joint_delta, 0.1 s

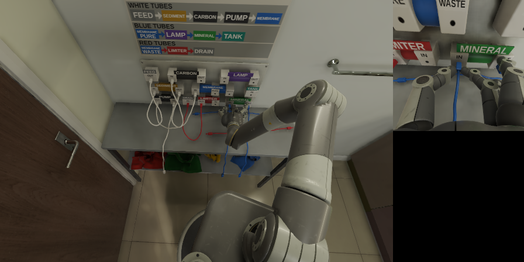R joints 4 79 28 107 18 -77 81, 691 251 880, 86 30 -41, 32 -95 0, 9, tips 0 -17 175, 30 94 177, 0 15 179, -30 99 175. Torso joints 917. Base. Head 22 60. Camera 3 182 1770, 47 19 -86, 37 -93 0

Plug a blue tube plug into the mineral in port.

R501500500504500496501503t500497500i500500500m500502500r500500500 B500500500
